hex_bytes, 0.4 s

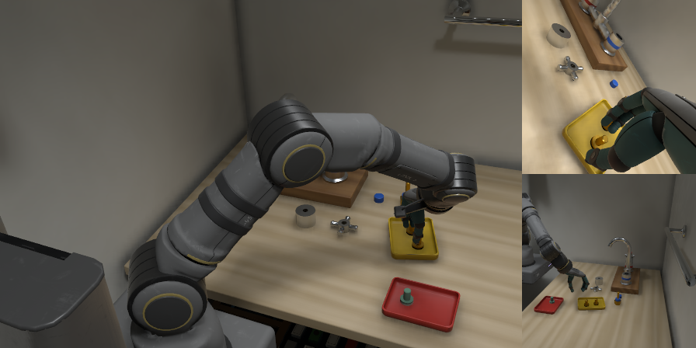R 227 686 838, -3 100 2, -9 -2 100, 32, tips 13 17 105, 17 62 105, 4 62 105. Base. Camera 763, -4 54 84, 100 8 0

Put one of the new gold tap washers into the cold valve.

712A8C9238217DF80D995800800800800800800800800800800800800
